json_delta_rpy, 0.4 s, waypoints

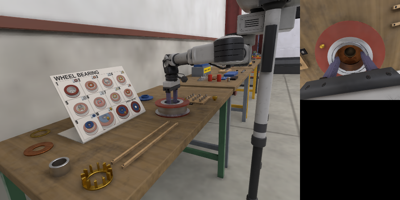R 533 177 58, 1 0 -100, 0 100 0, 63. Base. Camera 93 1005 324, 56 -79 -25, -82 -56 -7

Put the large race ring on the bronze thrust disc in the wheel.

{"arm": {"position": {"x": -0.2, "y": 0.0, "z": -8.9}, "grip": 0.60}, "base": {"forward": -0.2, "left": 0.1, "turn_left": 0.0}}
